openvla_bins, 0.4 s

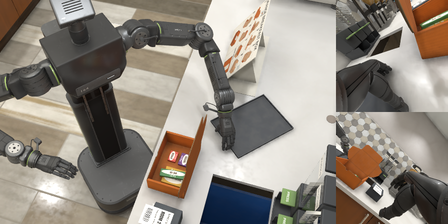R -362 219 1356, 64 58 50, 71 -19 -68, 62, tips 13 2 105, 18 76 105, 4 77 105, -10 77 102, -23 78 91. L 232 120 1630, -11 61 79, -28 -78 56, 81, tips 14 10 103, 18 -89 104, 4 -89 105, -10 -90 102, -23 -87 86. Base. Camera 2323, -3 -56 -83

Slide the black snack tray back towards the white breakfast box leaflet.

128 128 128 128 128 128 196 128 128 128 128 128 128 128 128 128 128 128 128 128 128 128 163 131 124 132 123 108 255 127 128 128 128 128 128 128 128 128 128 128 128 128 128 128 128 128 128
